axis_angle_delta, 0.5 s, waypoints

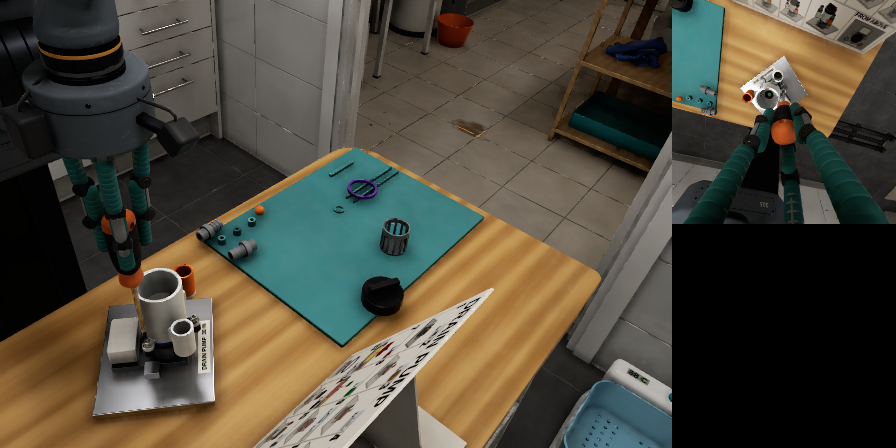R 443 16 245, 2 -1 -100, 88 -48 2, 31. Base. Camera 880 -180 672, -47 60 -65, 74 67 8

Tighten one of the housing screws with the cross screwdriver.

position: 0.1 -0.2 0.0; rotation: 0.01 0.00 1.00 65.7; gripper: 1.8
